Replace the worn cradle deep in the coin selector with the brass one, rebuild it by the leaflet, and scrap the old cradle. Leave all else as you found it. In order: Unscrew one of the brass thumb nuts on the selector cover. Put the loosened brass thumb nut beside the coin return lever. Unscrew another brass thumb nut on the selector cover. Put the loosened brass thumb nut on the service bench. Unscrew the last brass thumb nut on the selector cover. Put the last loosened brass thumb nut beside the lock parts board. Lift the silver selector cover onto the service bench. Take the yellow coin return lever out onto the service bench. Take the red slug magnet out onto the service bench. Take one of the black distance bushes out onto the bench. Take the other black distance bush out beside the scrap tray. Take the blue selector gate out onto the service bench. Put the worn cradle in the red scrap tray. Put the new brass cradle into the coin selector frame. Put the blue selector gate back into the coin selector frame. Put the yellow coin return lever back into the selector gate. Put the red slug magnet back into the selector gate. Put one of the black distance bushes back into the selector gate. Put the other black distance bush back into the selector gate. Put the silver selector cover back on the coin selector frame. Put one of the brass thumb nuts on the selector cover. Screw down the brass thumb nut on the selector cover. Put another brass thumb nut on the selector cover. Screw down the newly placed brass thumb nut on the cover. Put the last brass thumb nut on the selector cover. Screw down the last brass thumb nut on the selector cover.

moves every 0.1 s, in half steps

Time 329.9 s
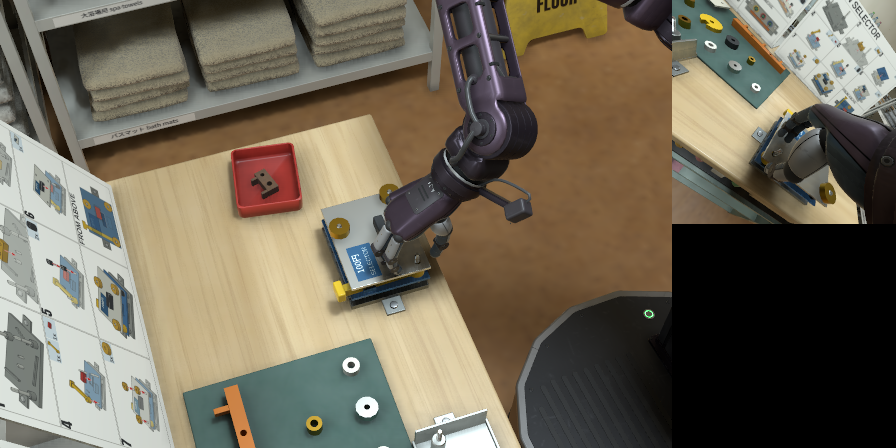C554 R515757425501600500407500463038t513514604i520565605m505565605r492534556l482534549e532683494

R503500500500440500500
R503498500500438500500
R501498499500440500500e501526552
R500498500500440500500
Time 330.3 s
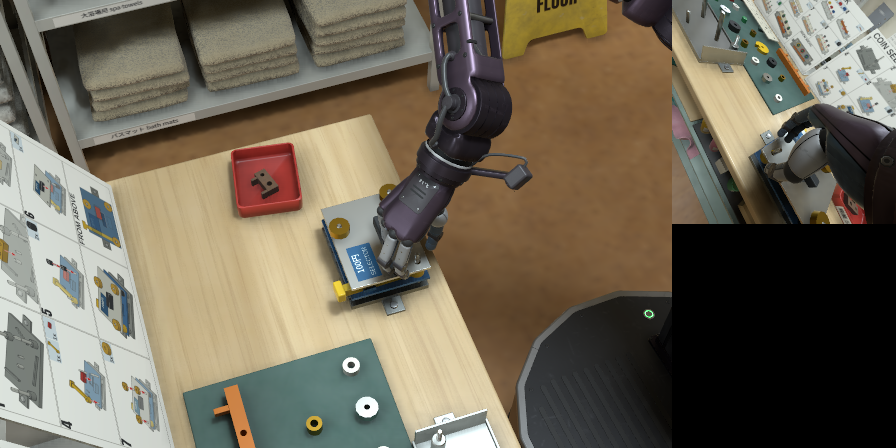C554 R516757425501600501430501429038t513514604i520565605m505565605r492534556l481534549e533686503

R500500500500440500500e502524537
R501500501500440500500e502524531
R503500500500440500500
R500500500500444500500
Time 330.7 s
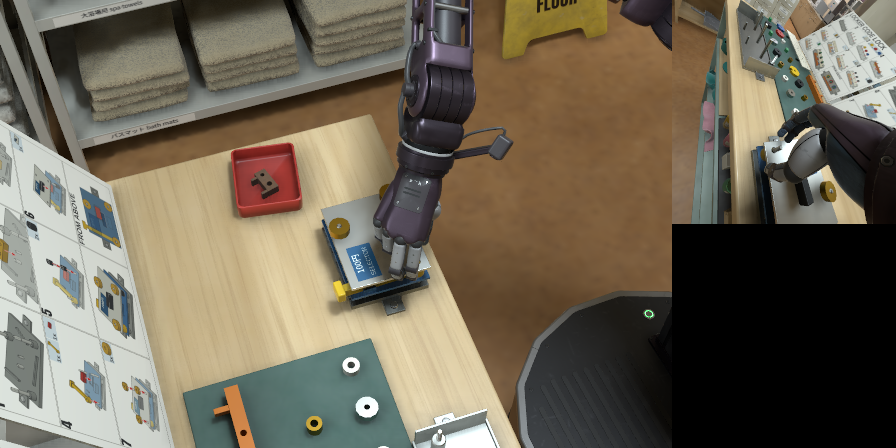C554 R515757425501600501464501407038t513514604i520565605m505565605r492534556l481534549e533691509

R499498499499450501500
R501498499499460501500
R503498500499474501500
R503500500500486500500
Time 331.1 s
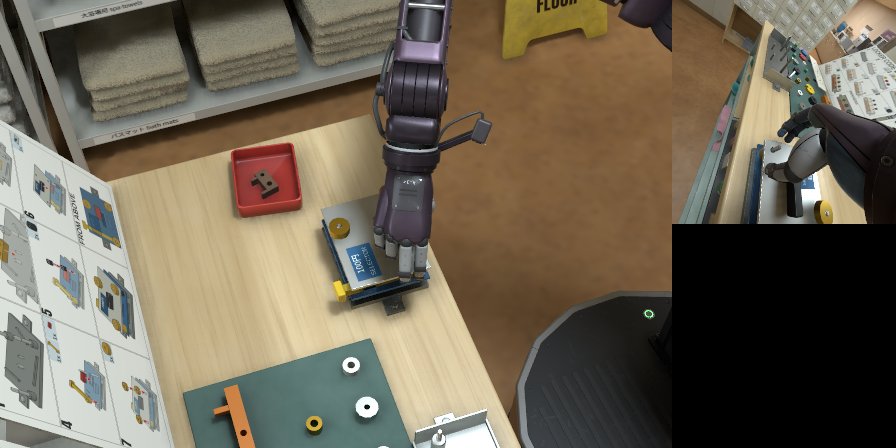C554 R515756425500600500487500401038t513514604i520565605m505565605r492534556l481534549e532695510

R501500499500494500500
hold
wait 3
Rt500505500i500495500m500495500l501499501
hold
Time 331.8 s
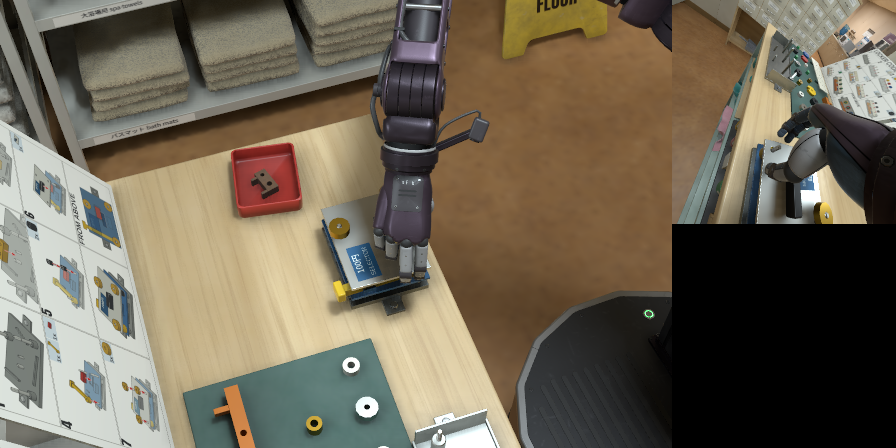C554 R515757425500600500489500401036t513515604i520564605m505564605r492534556l482533549e532696510

Ri500495500m500495500
Rt500504500i500495500m500495500
Rt500504500i500495500m500495500
Rt500504500i500495500m500495500
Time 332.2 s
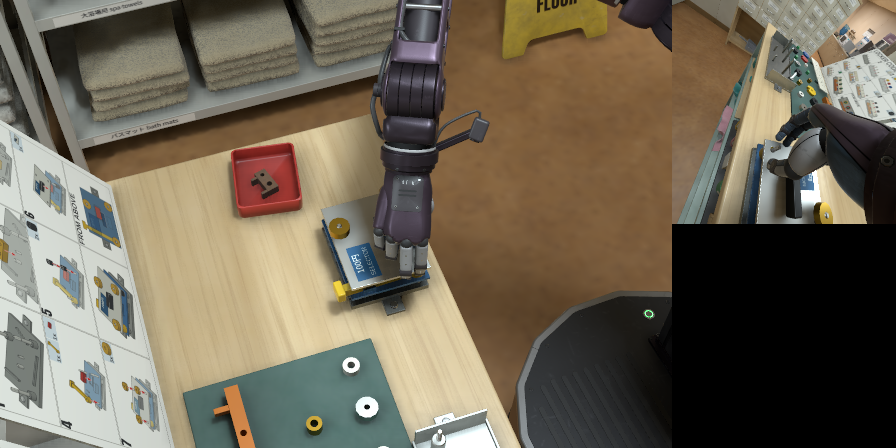C554 R515757425500600500489500401024t513520604i520557605m505557605r492534556l482533550e532696510

Rt500504500i500495500m500495500
Rt500504500i500495500m500495500
Rt500504500i500494500m500495500
Rt500504500i500494500m500495500
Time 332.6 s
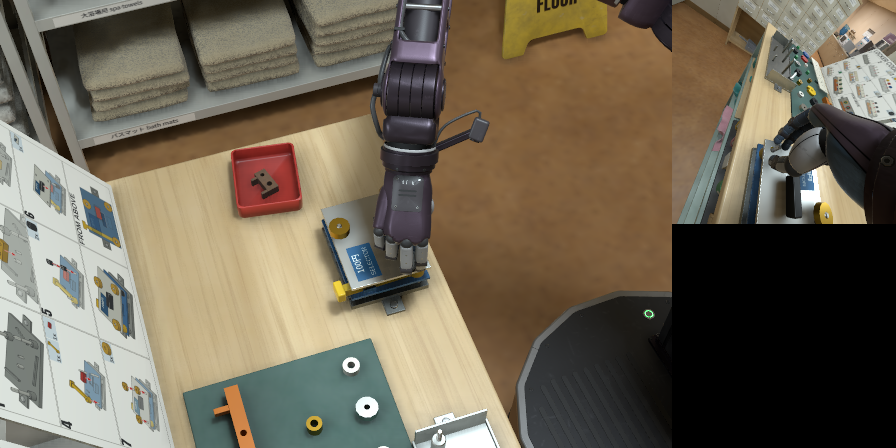C554 R515757425500600500489500401013t513525604i520550606m505551605r492534556l482533550e532696510

Rt500504500i500494500m500495500
Rt499505500i500494500m500495500
Rt499505500i500497500m500495500
Rt500505500i500499499m500496500
